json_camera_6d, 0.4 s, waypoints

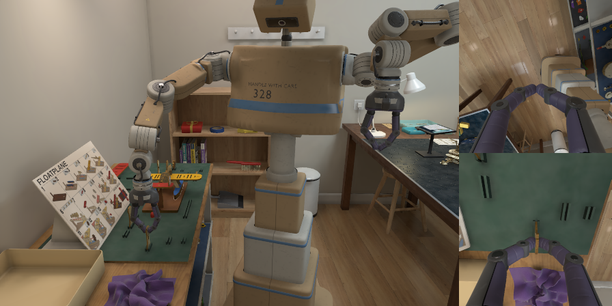R -269 246 1129, 0 95 31, 100 1 -3, 0, tips 0 -6 145, 0 9 146. L 401 -21 932, 1 95 31, -94 -10 32, 0, tips 0 9 145, 0 -5 146. Base. Camera 667, -1 -95 -31
{"right": {"position": [-0.269, 0.246, 1.129], "rotation": [0.027, -0.313, 0.949, 1.000, 0.005, -0.027], "gripper": 0.000, "thumb": [0.000, -0.006, 0.145], "index": [0.000, 0.009, 0.146]}, "left": {"position": [0.401, -0.021, 0.932], "rotation": [-0.331, 0.300, -0.895, -0.944, -0.096, 0.317], "gripper": 0.000, "thumb": [0.000, 0.009, 0.145], "index": [0.000, -0.005, 0.146]}, "base": [0.000, 0.000, 0.000]}

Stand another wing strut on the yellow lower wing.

{"right": {"position": [-0.269, 0.236, 1.126], "rotation": [0.027, -0.313, 0.949, 1.000, 0.005, -0.027], "gripper": 0.000, "thumb": [0.000, 0.021, 0.126], "index": [0.000, -0.031, 0.115]}, "left": {"position": [0.401, -0.021, 0.932], "rotation": [-0.331, 0.299, -0.895, -0.944, -0.097, 0.316], "gripper": 0.000, "thumb": [0.000, 0.006, 0.144], "index": [0.000, -0.001, 0.144]}, "base": [0.000, 0.000, 0.000]}
